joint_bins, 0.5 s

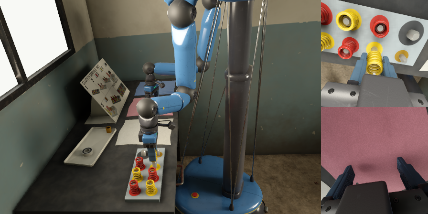R joints -36 4 97 0 -101 36, 390 10 830, 0 0 -100, 0 -100 0, 94. L joints 84 -6 118 0 -112 -62, 113 519 883, 0 0 -100, 37 -93 0, 33. Torso joints 725. Base. Camera -333 1206 1545, 43 -77 -48, -89 -44 -9

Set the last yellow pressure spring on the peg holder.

128 128 128 128 128 128 255 128 126 121 128 136 128 72 128 128 128 128
